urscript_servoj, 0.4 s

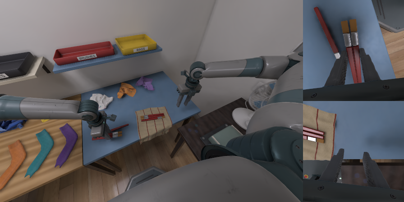R joints 100 74 -114 126 85 -72 59, 447 -390 112, 1 8 -100, -13 -99 -8, 46. L joints 93 29 -118 125 76 -67 -4, 453 115 48, 0 0 -100, -98 21 0, 29. Torso joints 709. Base. Head -23 49. Camera 127 -32 651, 60 -25 -76, -38 -92 0
servoj([1.7405, 1.2998, -1.9975, 2.2011, 1.4867, -1.2653, 1.0282]) # right
rq_move(164) # right
servoj([1.6222, 0.5118, -2.0645, 2.1746, 1.3246, -1.1615, -0.0738]) # left
rq_move(197) # left
set_torso([0.709])
set_base([0.000, 0.000, 0.0000])
set_head([-0.3948, 0.8578])

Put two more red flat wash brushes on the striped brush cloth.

servoj([1.7400, 1.3003, -1.9978, 2.2001, 1.4866, -1.2644, 1.0269]) # right
servoj([1.6524, 0.4277, -2.0310, 2.1468, 1.3906, -1.1734, -0.0389]) # left
rq_move(208) # left
